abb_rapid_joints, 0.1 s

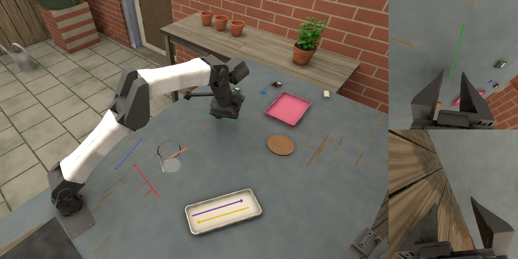R joints 0 26 73 82 90 1, 398 -296 940, -1 1 -100, 1 100 1, 75. L joints 6 57 41 60 93 -58, 624 283 859, 38 1 -93, 83 43 35, 39. Camera 155 -178 1452, 42 55 -72, 78 -63 -3
T_ROB_R: MoveAbsJ [0.4,25.6,73.4,81.8,89.6,1.2], vmax, fine, tool0;
T_ROB_R: g_MoveTo 75.0;
T_ROB_L: MoveAbsJ [6.5,57.4,40.6,59.9,93.2,-58.4], vmax, fine, tool0;
T_ROB_L: g_MoveTo 39.5;

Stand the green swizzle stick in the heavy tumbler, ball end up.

T_ROB_L: MoveAbsJ [6.5,58.8,40.2,58.8,93.2,-58.8], vmax, fine, tool0;
